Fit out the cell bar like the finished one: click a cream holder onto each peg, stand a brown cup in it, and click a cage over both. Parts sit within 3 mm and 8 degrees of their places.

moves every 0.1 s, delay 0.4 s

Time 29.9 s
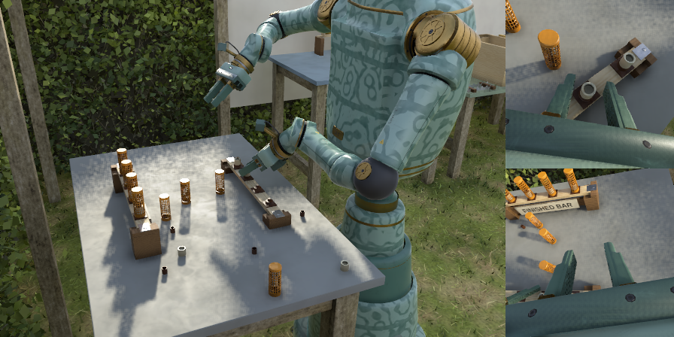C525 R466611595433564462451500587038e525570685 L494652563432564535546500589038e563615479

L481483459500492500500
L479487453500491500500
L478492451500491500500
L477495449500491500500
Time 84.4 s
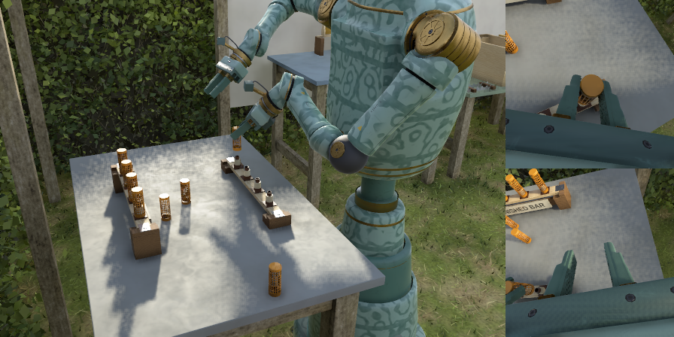C525 R464611619431564467457500590038e538549694 L486632580429568516522500598025e555615509

hold
L499504500
L498510500
L499514500
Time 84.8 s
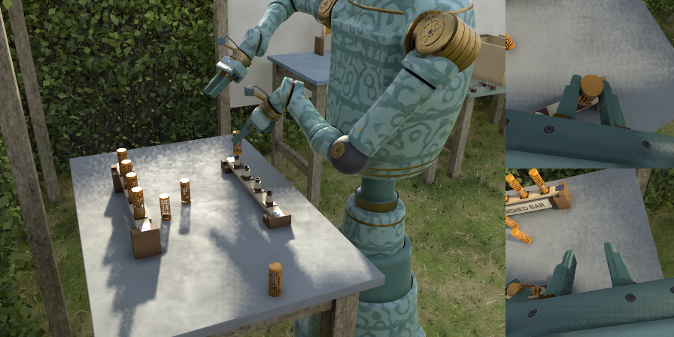C525 R464611619431564467457500590038e538549694 L486635581429568516522500598025e555615508

L500515500
L501516500
L501515500
L500514499
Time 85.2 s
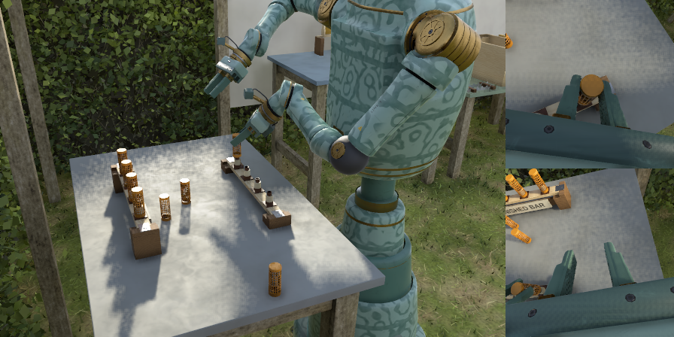C525 R464611619431564467457500590038e538549694 L486638581429568516522500598025e555615508

L500513499
L500512500
L500513500
L500514500
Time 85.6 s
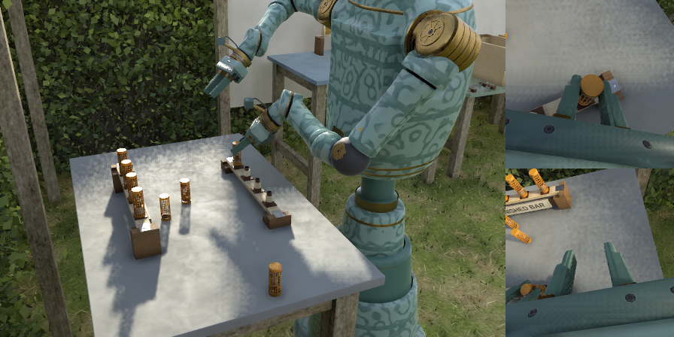C525 R464611619431564467457500590038e538549694 L486645581429568516522500597025e556616507

L500514500
hold
hold
L500511499
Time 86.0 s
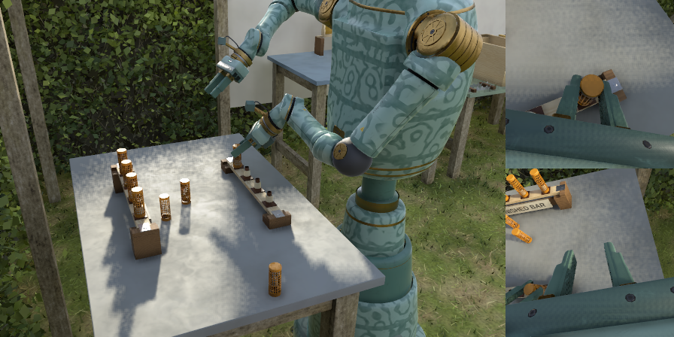C525 R465610619431564467457500590038e538549694 L486646581427567517522500597025e556616507

L500507499
L500503500
L500499500
L500498500
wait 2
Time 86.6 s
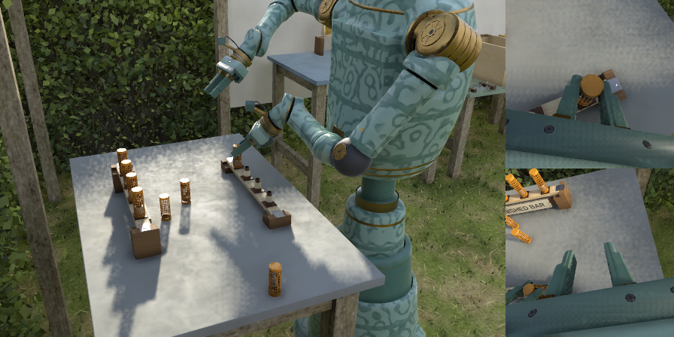C525 R464611619431564467457500590038e538549694 L486646581428567517522500597025e556616507

L500500500500500500500
hold
hold
hold
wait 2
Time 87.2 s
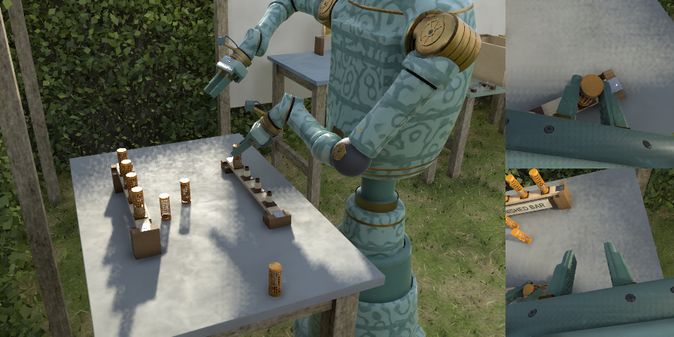C525 R464611619431564467457500590038e538549694 L486646581428567517523500597025e556616507

hold
hold
L500500500500500500522
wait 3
L501496500
L500483499500499499500
L498470498
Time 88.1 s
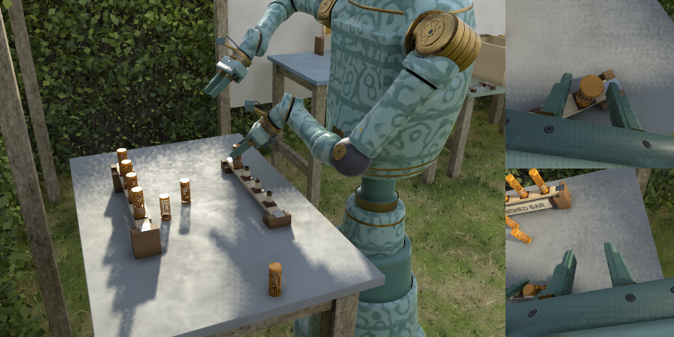C525 R464611619431564467457500590038e538549694 L486646581428567517523500597047e556616507

L494465493
L487468485
L478473474500500501500
L471480465
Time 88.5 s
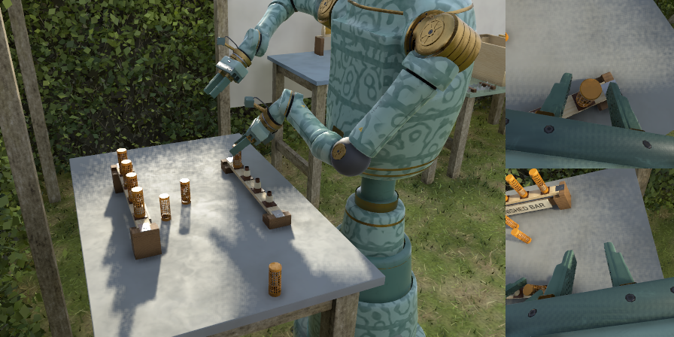C525 R464611619431564467457500590038e538549694 L486641581428568516522500598047e556616507

L466487459500500502500
L464494457
L464501457501500502500
L465508458
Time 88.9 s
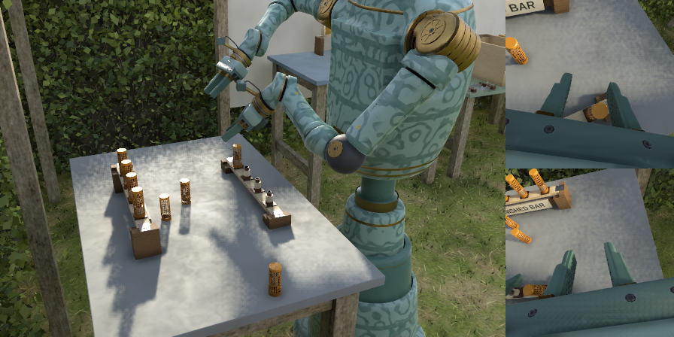C525 R464611619431564467457500590038e538549694 L479629573428567516522500598047e552613504

L467515460500500502500
L470521465500500502500
L479525475
L488526485
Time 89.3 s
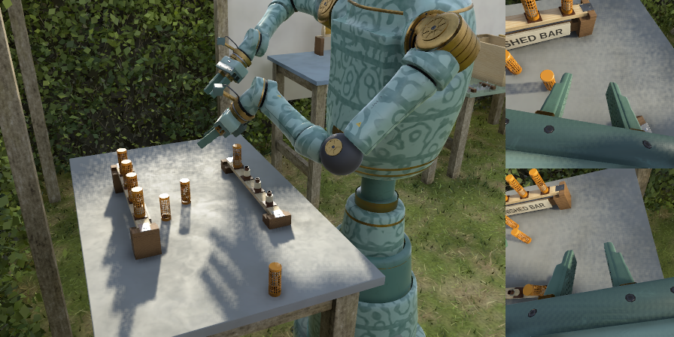C525 R464611619431564467457500590038e538549694 L463628555427566517522500598047e547607491

L495523493
L499518498
L501510500
hold
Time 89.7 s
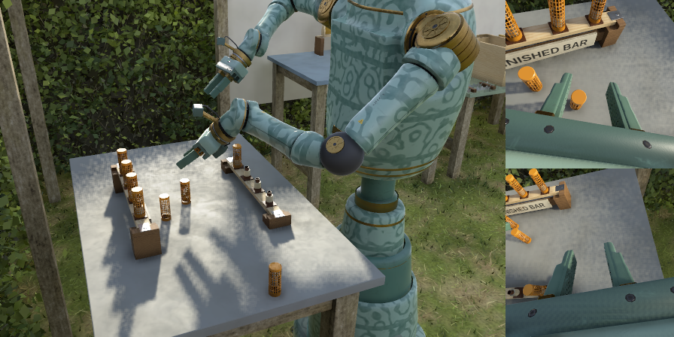C525 R464611619431564467457500590038e538549694 L452637542426565517522500598047e546603484

hold
L501501500
L501508500
L501515500
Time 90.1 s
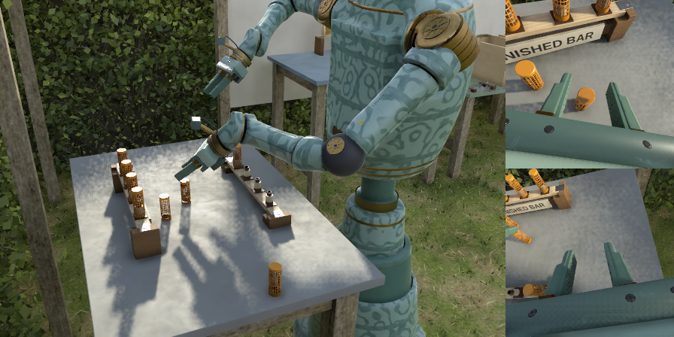C525 R464611619431564467457500590038e538549694 L451643541425565517522500597047e546604484

L500519500
L500520500
L501517500
L501512500e504506506
L501506500e503504504
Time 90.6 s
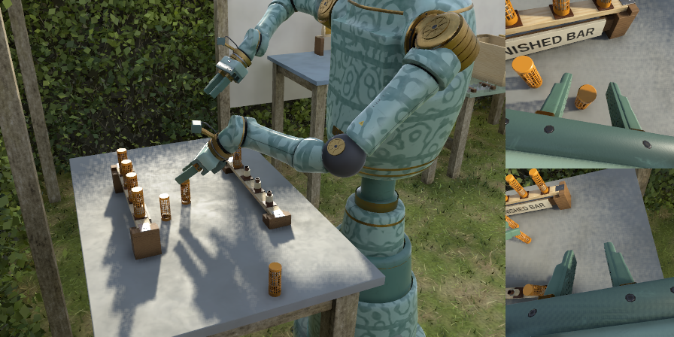C525 R464611619431564467457500590038e538549694 L451647541425565517522500598047e547605485

hold
L500500500
hold
L500499500500500500460
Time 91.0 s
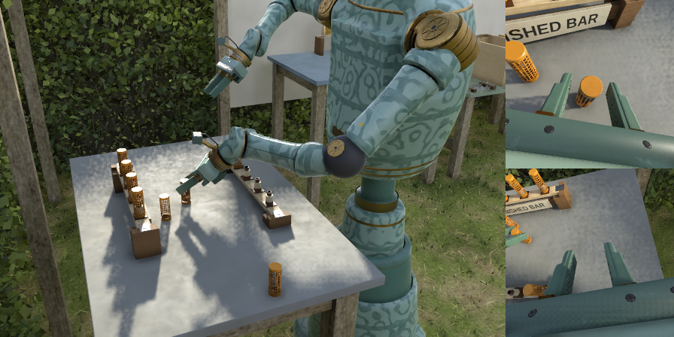C525 R464611619431564467457500590038e538549694 L451654541426565517522500597047e548607487

L501499500500500500460
L501500500500500500468
L500500500
L500498500
L501489500
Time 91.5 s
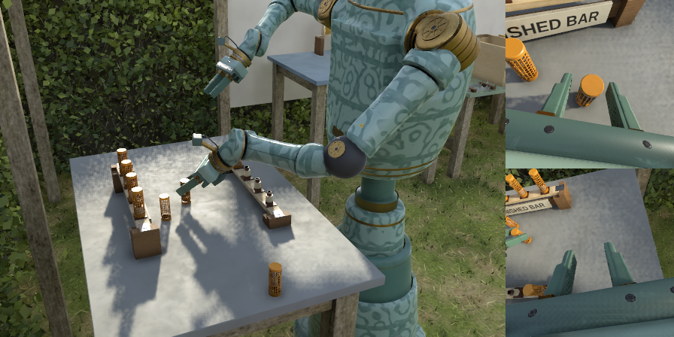C525 R464611619431564467457500590038e538549694 L451654541426565517522500597032e548607487

L504479501
L512472506500502500500
L521470511500504500500
L530470516500505500500
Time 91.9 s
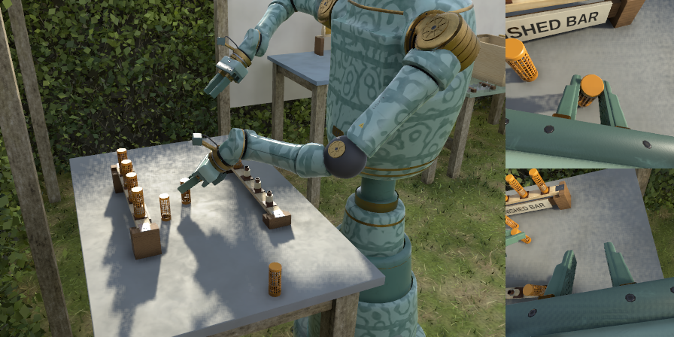C525 R464611619431564467457500590038e538549694 L451654541426565517522500597024e548607487

L537472519500506500500
L541475522500508500500
L543478523500508500500e512508495
L544483523500508500500e513510498
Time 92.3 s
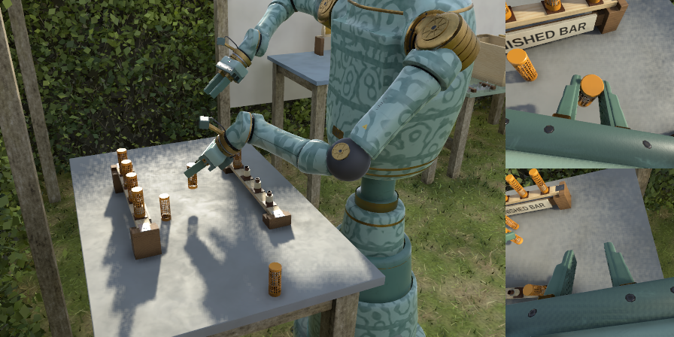C525 R464611619431564467457500590038e538549694 L458642544426564519526500597024e549607483

L545487524500508500500e513510500
L542494522500508499500e512509501
L535500519500507499500
L524507513
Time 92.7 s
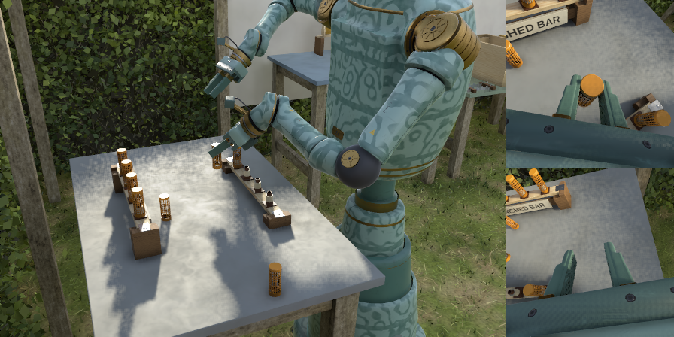C525 R464611619431564467457500590038e538549694 L475632553428564527536500593024e554609479

L513510508500502500500
L506513504
L503513501500501500500
hold
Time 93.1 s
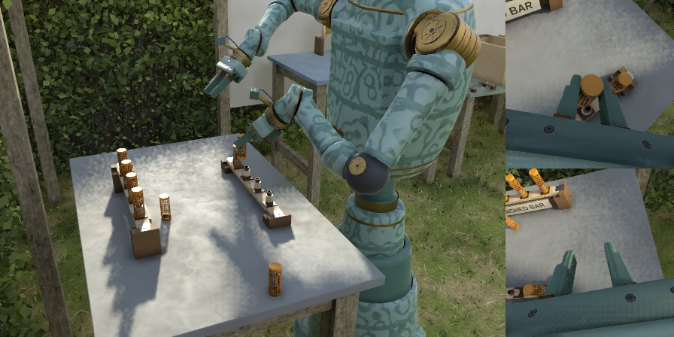C525 R464611619431564467457500590038e538549694 L491630561432564534545501589024e559613480

L501502500
L500500500
hold
L500500500
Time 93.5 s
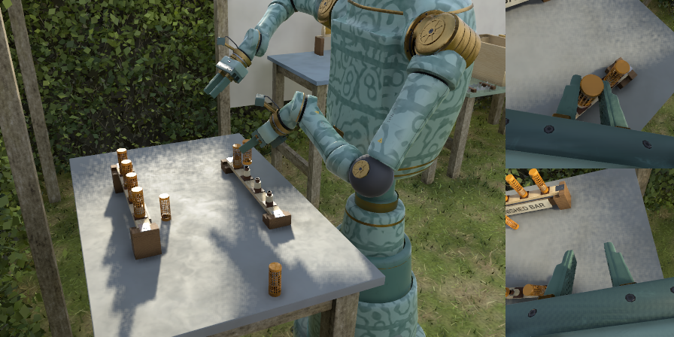C525 R464611619431564467457500590038e538549694 L494635563432564535546501589024e561615480

L499504500
L499509500
L499514500
L500516500
L500516500
L501514500
